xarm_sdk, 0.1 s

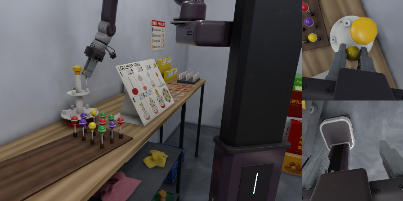R 330 -249 323, 0 0 -100, 0 -100 0, 94. L 270 573 228, -15 43 -89, 94 34 0, 25. Base. Camera -768 512 401, 93 -22 -28, -22 -98 3
right.set_servo_cartesian([329.6, -248.6, 322.8, 180.0, 0.1, 0.0])
right.set_gripper_position(850)
left.set_servo_cartesian([270.2, 572.5, 227.5, 179.7, -27.4, 110.3])
left.set_gripper_position(224)
base.move(0.0, 0.0, 0.0)

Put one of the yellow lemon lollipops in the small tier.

right.set_servo_cartesian([329.6, -248.7, 322.7, 180.0, 0.1, 0.0])
left.set_servo_cartesian([270.2, 572.6, 216.3, 179.6, -27.4, 110.3])
left.set_gripper_position(0)
